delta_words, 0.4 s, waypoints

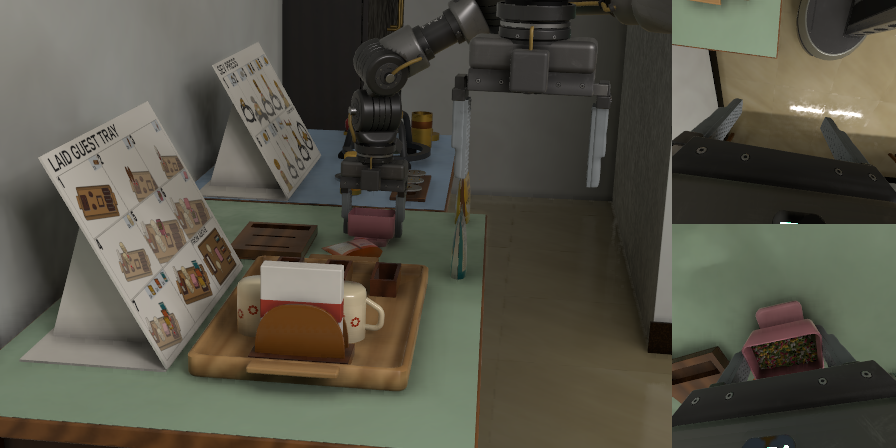R 73 524 1856, 0 100 0, 98 0 -21, 80. L 181 223 1000, 0 100 0, 97 0 -25, 110. Base. Camera 546, 0 27 96, 100 -2 0

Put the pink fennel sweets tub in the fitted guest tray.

R right 1 up 3 tipaway 0 open 13 L right 0 B500500500
